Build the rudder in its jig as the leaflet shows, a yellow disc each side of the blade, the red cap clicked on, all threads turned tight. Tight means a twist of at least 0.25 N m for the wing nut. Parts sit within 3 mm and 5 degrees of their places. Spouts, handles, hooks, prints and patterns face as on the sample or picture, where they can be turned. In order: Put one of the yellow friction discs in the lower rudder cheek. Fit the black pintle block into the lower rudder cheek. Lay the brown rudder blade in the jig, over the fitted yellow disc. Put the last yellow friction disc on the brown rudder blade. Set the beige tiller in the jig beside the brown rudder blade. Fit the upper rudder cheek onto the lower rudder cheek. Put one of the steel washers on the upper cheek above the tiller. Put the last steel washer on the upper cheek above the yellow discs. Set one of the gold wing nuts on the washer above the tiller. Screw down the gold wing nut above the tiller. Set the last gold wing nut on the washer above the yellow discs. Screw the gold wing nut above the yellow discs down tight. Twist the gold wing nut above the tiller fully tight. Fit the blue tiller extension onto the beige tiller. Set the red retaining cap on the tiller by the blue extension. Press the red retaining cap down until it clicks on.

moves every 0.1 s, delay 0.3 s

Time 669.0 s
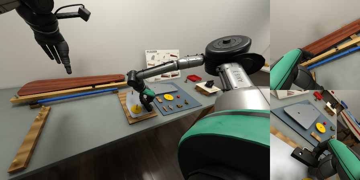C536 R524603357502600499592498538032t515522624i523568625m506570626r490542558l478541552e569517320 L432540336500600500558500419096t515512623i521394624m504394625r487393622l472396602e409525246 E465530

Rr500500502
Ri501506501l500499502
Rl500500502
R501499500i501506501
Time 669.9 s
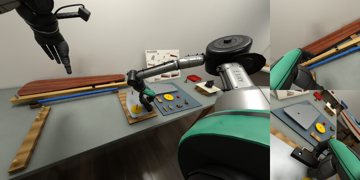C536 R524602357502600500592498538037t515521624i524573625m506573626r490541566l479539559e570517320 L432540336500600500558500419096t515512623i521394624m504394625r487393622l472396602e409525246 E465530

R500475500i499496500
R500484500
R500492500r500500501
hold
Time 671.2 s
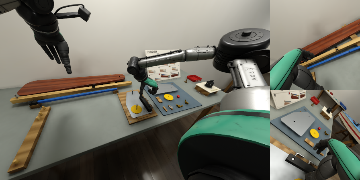C536 R524587357502600499592498538068t515505626i523591625m506585626r490540577l479538564e573512317 L432540336500600500558500419096t515512623i521394624m504394625r487393622l472396602e409525246 E465530

Rt501497496m500507495r503515493l499527481
Rr501510494l501509490
Lm500501500
Li498500500m500515500r500508501l500502501
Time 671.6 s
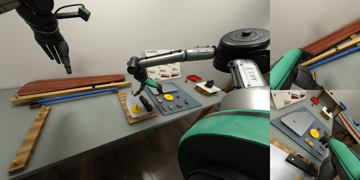C536 R524587357502600499592498538096t514465608i521626609m504626611r486621610l468616593e573512317 L432540336500600500558500419096t515512623i521394624m504394625r487393622l472396602e409525246 E465530

Li496500500m500547485r500538496l502520507
Li495500500m501554465r502563471l505551498
Lm502540454r502552450l507561471
Li498500500m502517465r502524452l505540452
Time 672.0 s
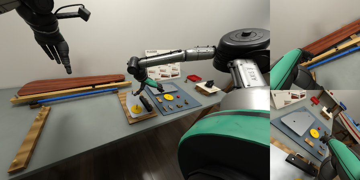C536 R524587357502600499592498538096t516464606i521630607m504630608r487630605l469625583e573512317 L432540336500600500558500419096t515512623i520394624m504405625r487399622l472398603e409525246 E465530

Lr501504474l502513463
Ll500499486
Lm500500499l501500498
R500496501500499500500t500505506i500494506m500495505r500495505l502496505 Lt500495501i500505501r500500499l500499497
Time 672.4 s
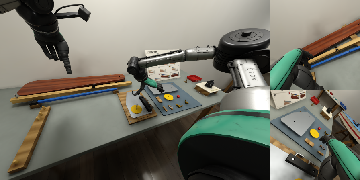C536 R524587357502600499592498538096t516464606i521630607m504630608r487630604l469625583e573512317 L432540336500600500558500419071t515512623i516395624m506456577r490460571l479463569e409525246 E465530

R499490503500495500500t500511509i500488509m500489509r500489509l503491510 Lt500489502i500511502
R497480506500490500500t500511509i500493506m500489509r500489509l502491510 Lt500488501i500512501
R496468510500484500500i500493504m500495504r500495504l501497503 Lt500489499i500513495
R495458513500479500500t500500501i500498501m500500499r500498502l500498502 Lt500490494i500511490
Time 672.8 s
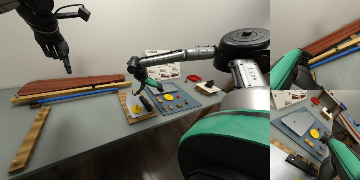C536 R524585357502600499592498540096t515467609i521627610m504627611r487628607l470623586e573512316 L432540336500600500558500419067t515509624i515398625m506457575r490460567l479461561e409525246 E465530

R494452515500476500500t500504501i500493503m500498500 Lt500489487i501511483
R494450514500474501500t500497498i501499501m500498501e516498490 Lt501488489i500504497
R495450512500473501500t499500500i500502499m500501500 Lt500489497i500508499m500500498r500499498l501500498
R501453506500472500500t500508503i500497502m500498501 Lt500499495i500502496m500500499r500499500l501500500
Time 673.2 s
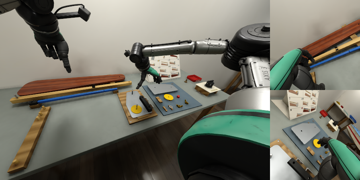C536 R522573361502600500581498559096t516475616i521618616m504620617r487620614l472616594e577509313 L432540336500600500558500419044t515495623i515415620m506457575r490460566l478461560e409525246 E465530

R507456497500471500500t500501500i500501500m500500501 Lt499498497i500503498r500500499l501500500
R514459487500471501500t500505502i500497501m500498501 Lt500490495i501508498m500500498r500500498l500500498
R520462480500470501500t500496498i500502499m499500500 Lt500501499i500498500m500500501r500500501l500501500
R522466476500470500500t500497499 Lt500498500i500503497m500500499r500500499l500500499
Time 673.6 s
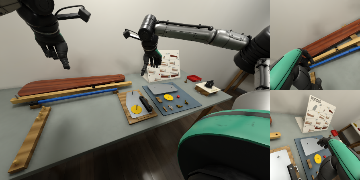C536 R521550366501600500546499589096t515480618i521616618m504618617r487619615l472615594e584509309 L432540336500600500558500419028t516483612i516424611m506457573r490459566l479461559e409526246 E465530

R521470477500473500500m500501500 Lt500507498i499494497m500500502r500500502l500500502
R516475482499478500500 Lt500501500i500500499m500500501r499500500l500500501
R511482487499485499500 Lt501504498i500496499r500500501
R506490493499491499500 Lt500502499
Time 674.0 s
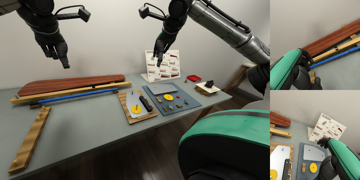C536 R527535359500600501508499600096t515477617i521617617m504618618r487619615l472615594e598521302 L431540336500600500558500419025t516481610i516425610m506457573r490460565l479461559e408526246 E465530

R502496497
hold
hold
hold
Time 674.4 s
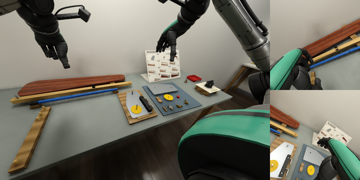C536 R533527353500600500483500599096t515476616i521617617m504619618r487619615l472615594e601528301 L431540336500600500558500419030t516484608i516422608m506457574r490460566l479461560e409526246 E465530

hold
R500500500
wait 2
R500500500 B502500499
B506500496
B513499492
B519499487
B525499483
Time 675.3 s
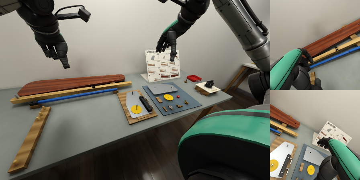C536 R533527353500600500483500599096t515476616i521617617m504619618r487619615l472615594e601528301 L432540336500600500558500419030t516484608i516422608m506457574r490460566l479461560e408526247 E465530

B530499480
B534498478
B536498476
B538498476
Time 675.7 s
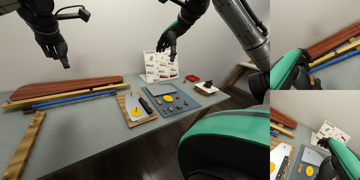C536 R533527353500600500483500599096t515476616i521617617m504619618r487619615l472615594e601528302 L431540336500600500558500419030t516484608i516422608m506457574r490460566l479461560e408526249 E465530

B538498476
B536497476
B533498477
B530498480
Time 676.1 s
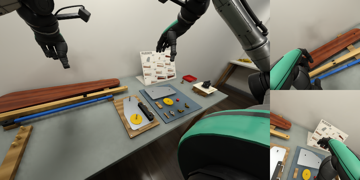C536 R533527353500600500483500599096t515476616i521617617m504619618r487619615l472615594e601528301 L431540336500600500558500419030t516484608i516422608m506457574r490460566l479461560e409526247 E465530

B526499483
B520499487
B513499491
B507499495
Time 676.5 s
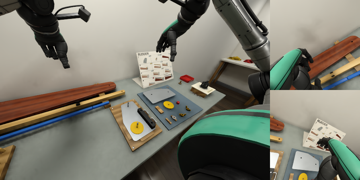C536 R533527353500600499483500599096t515476616i521617617m504619618r487619615l472615594e601528301 L432540336500600500558500419030t516484608i516422608m506457574r490460566l479461560e408525248 E465530

hold
hold
hold
hold
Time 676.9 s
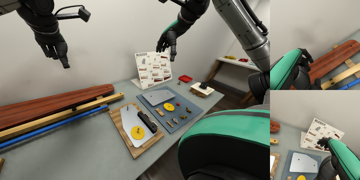C536 R533527353500600499483501599096t515476616i521617617m504619618r487619615l472615594e601528300 L432540336500600500558500419030t516484608i516422608m506457574r490460566l479461560e409525246 E465530

hold
hold
hold
hold
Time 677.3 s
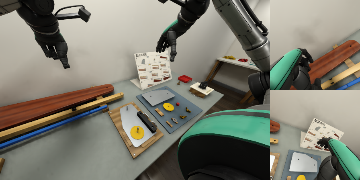C536 R533527353500600500483500599096t515476616i521617617m504619618r487619615l472615594e601528301 L432540336500600500558500419030t516484608i516422608m506457574r490460566l479461560e409526247 E465530

hold
L498501500500501499500
L495503500499503497500
L491505500498507495500
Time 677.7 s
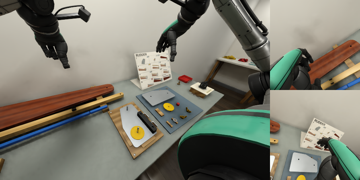C536 R533527353500600500483500599096t515476616i521617617m504619618r487619615l472615594e601528301 L431540336500600500558500419030t516484608i516422608m506457574r490460566l479461560e409526246 E465530

L486508501498510493500e492516496
L479511501499513491500e490523496
L472514500500515489500e487525492
L465517499502516488500e485528487
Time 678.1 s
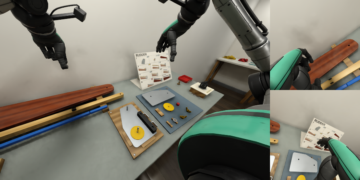C536 R533527353500600500483500599096t515476616i521617617m504619618r487619615l472615594e601528301 L430541336503600499555497417030t516484608i516422608m506457574r490460566l479461560e407527245 E465530

L457520497505517488500e485532484
L449524494509517488500e484535480
L441528490512515490500e485536476
L434532485515512492500e486536473
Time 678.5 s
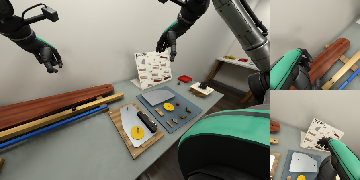C536 R533527353500600500483500599096t515476616i521617617m504619618r487619615l472615594e601528301 L421547336517598496536490407030t516484608i516422608m506457574r490460566l479461560e402538242 E465530

L428535480518508495500e488536470
L423538473520505499500e490535467
L421540466519501504500e492531465
L422541460518497507500e494527465
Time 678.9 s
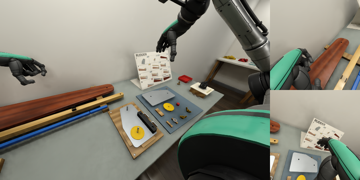C536 R533527353500600500483500599096t515476616i521617617m504619618r487619615l472615594e601528301 L394560332534594506510503400030t516484608i516422608m506457574r490460566l479461560e395553232 E465530

L425539455516495510500e496524465
L429537451513493512500
L436533449511492513500
L444528450508491513500
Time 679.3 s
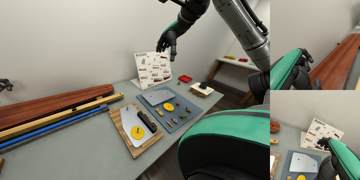C536 R533527353500600500483500599096t515476616i521617617m504619618r487619615l472615594e601528301 L360577319531590532506531405030t516484608i516422608m506457574r490460566l479461560e392567217 E465530

L453523454505491513500
L462518461503493511500
L473512470502495508500
L483507481501496506500
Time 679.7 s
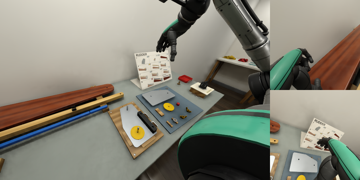C536 R533527353500600500483500599096t515476616i521617617m504619618r487619615l472615594e601528301 L331591298510586549510549413030t516484608i516422608m506457574r490460566l479461560e391574203 E465530

L492504491
hold
hold
hold
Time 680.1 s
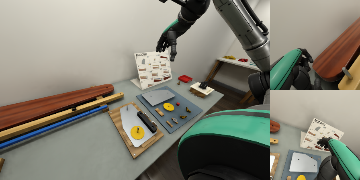C536 R533527353500600500483500599096t515476616i521617617m504619618r487619615l472615594e601528301 L318597284494585553511553416030t516484608i516422608m506457574r490460566l479461560e392576196 E465530

hold
R501500501
R503502504500501501500
R508505511499502504500
R514509519498504506500
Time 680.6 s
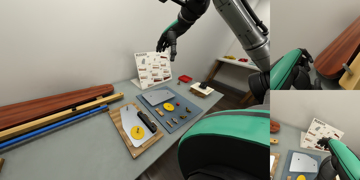C536 R533527353500600500483500599096t515476616i521617617m504619618r487619615l472615594e601528301 L317597283493585553510553416030t516484608i516422608m506457574r490460566l479461560e391576196 E465530

R519515527498505508500
R521523533497506509500
R521533537496506510500e497536503 Le501500500
R517543540495505511500e491545507
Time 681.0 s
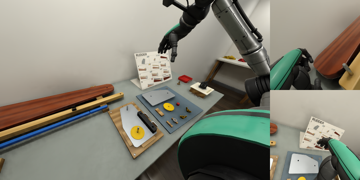C536 R537530359493600498487501599096t515476616i521617617m504619618r487619615l472615594e602532301 L317597284494585553510553416030t516484608i516422608m506457574r490460566l479461560e392576196 E465530

R507552542495504510500e484547510
R494563542495502508500e478545512
R478569539494499507500e469544515
R460570534495496505500e460541517
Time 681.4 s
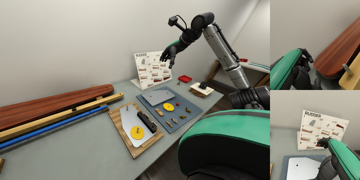C536 R544546375477597492494507600096t515476616i521617617m504619618r487619615l472615594e600547303 L317597284493585553510553416030t516484608i516422608m506457574r490460566l479461560e391577197 E465530

R442566527497493502500e453535518
R426561519499489499500e447528519
R414551512501487497500e443520519
R408539505504485495500
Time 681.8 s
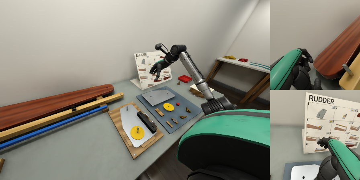C536 R531575391469593482490515598096t515476616i521617617m504619618r487619615l472615594e587566309 L317597284493585553510553416030t516484608i516422608m506457574r490460566l479461560e391576196 E465530

R407527498507483493500
R412515494509483492500
R420505490511484492500e450492508
R431499489511486492500e458489505
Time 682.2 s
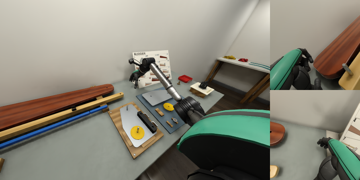C536 R499594395477595478473516595096t515476616i521617617m504618618r487619615l472615594e563574317 L317597283493585553510553416030t516484608i516422608m506457574r490460566l479461560e391576196 E465530

R443495489511488493500e464489503
R456493491510490494500e472491500
R469493493507493496500e480493500
R483496496504496498500e489496500
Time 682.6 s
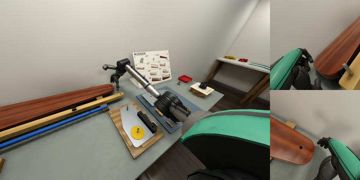C536 R462598391495599489450507587096t515476616i521617617m504618618r487619615l472615594e540571320 L317597284493585553510553416030t516484608i516422608m506457574r490460566l479461560e392576196 E465530

R494499498
hold
hold
hold
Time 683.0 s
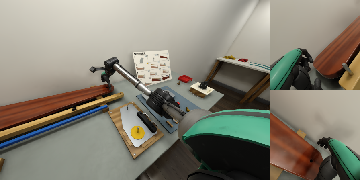C536 R451596389502600498443502582096t515476616i521617617m504618618r487619615l472615594e531568321 L317597284494585553510553416030t516484608i516422608m506457574r490460566l479461560e392576196 E465530

E501500
E516503
E544508
E579514
E608519
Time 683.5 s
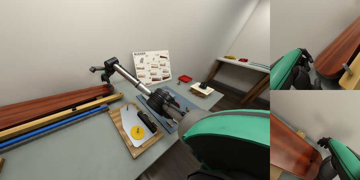C536 R451596389501600498443502582096t515476616i521617617m504618618r487619615l472615594e531568320 L317597284494585553510553416030t516484608i516422608m506457574r490460566l479461560e391576197 E465530

E623522
E621522
E601518
R500499500 E568512
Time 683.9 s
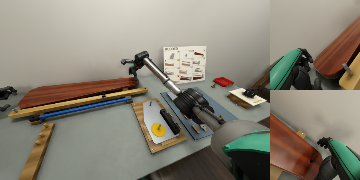C541 R508594396500600498474502597096t515476616i521617617m504618618r487619615l472615594e561566305 L347595341512585552482553417030t516484608i516422608m506457574r490460566l479461560e388574234 E485533

hold
hold
hold
hold
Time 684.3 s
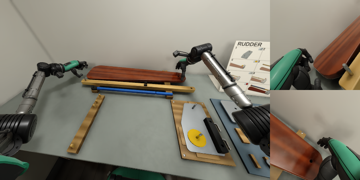C545 R576592378500600498515502599096t515476616i521617617m504618618r487619615l472615594e587564274 L406593393531585543450553432030t516484608i516422608m506457574r490460566l479461560e401572278 E508537

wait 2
Li501502502
Li504505503
Li504505503
Li503501503
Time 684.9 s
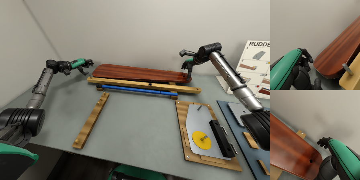C545 R580592376500600498517502598096t515476616i521617617m504618618r487619615l472615594e589564271 L411593396533585542448553433030t516484608i516422608m506457574r490460566l479461560e402572281 E510538

Li502489502
Li502489502
Li501490502
Li500494502
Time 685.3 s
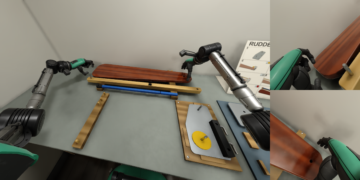C545 R580592376500600498517502598096t515476616i521617617m504618618r487619615l472615594e589564271 L411593396533585542448553433029t516484608i520425613m506457574r490460566l479461560e402572281 E510538

Li500495502
Li500496502
Li500496502
Li500496501
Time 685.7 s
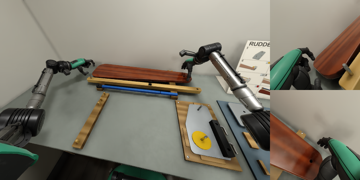C545 R580592376500600498517502598096t515476616i521617617m504618618r487619615l472615594e589564271 L411593396533585542448553433035t516484608i522413615m506457574r490460566l479461560e402572281 E510538

R500500500 Li500495501
R500502501 L501503500i500496501
R499504502 L503506501i500496501
R498507502 L504511502i500496501
R498510502501499500500 L504515502i500496501
R499511502 L503517501i500496501
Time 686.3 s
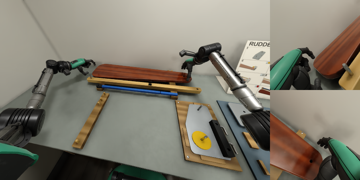C545 R580592376500600498517502598096t515476616i521617617m504618618r487619615l472615594e588564271 L411593396533585542448553433039t516484608i522405618m506457574r490460566l479461560e403573281 E510538

R499510502 L501515500500501501500i500496500
R499508501 L501512500i500495500
R499506500 L501509500500500500500i501495500
R500504499 L500505500i501496500
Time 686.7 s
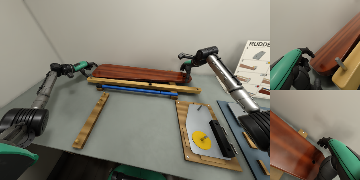C545 R579596377500600499517501599096t515476616i521617617m504618618r487619615l472615594e588565271 L413600396533585542448553433042t516484608i522399619m506457574r490460566l479461560e405574282 E510538

L499502500i500496500
Li500496500
R500500500 Li500496499
Li500495499
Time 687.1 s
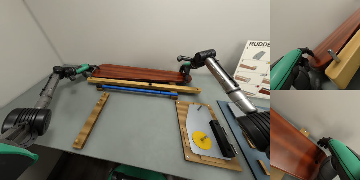C545 R579599378499600499517501599096t515476616i521617617m504618618r487619615l472615594e587566271 L413604396533585542447553433045t516484608i522393619m506457574r490460566l479461560e406574283 E510538

Li500495499
Li500496499
L500501500i501495499
R500501500 L500503500i501495498
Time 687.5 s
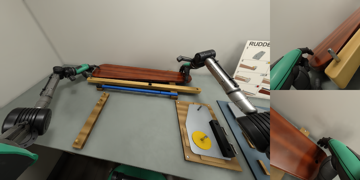C545 R579599378499600499517501599096t515476616i521617617m504618618r487619615l472615594e587566271 L413604396532585542447553433048t516484608i523385618m506457574r490460566l479461560e406574283 E510538

L500503500i501494497
R500502500 L500504500i500494496
Li500495497
hold
L500504500
